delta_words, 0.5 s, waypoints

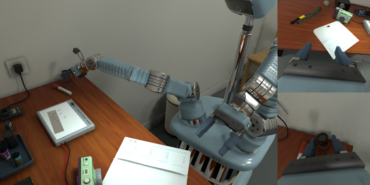R -390 559 1055, -80 48 36, 41 -1 91, 53. L 217 492 480, -69 57 -44, -54 0 84, 79. Camera 1354, 0 54 84, 100 1 0

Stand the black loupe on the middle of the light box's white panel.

R left 16 down 10 away 7 tipaway 0 L right 0
